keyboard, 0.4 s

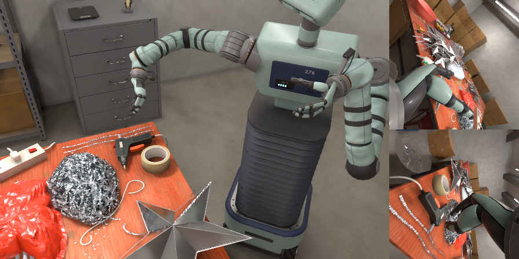R -210 713 1012, -40 85 -35, 40 -18 -90, 8, tips 12 25 104, 13 54 105, 5 37 62. L 267 448 715, -100 -4 6, 7 -32 94, 81, tips 13 10 103, 18 -89 104, 3 -89 105. Camera 825, 1 62 78, 100 -2 0

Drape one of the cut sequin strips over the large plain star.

R> d7 f27 w41 i11 l5 x1
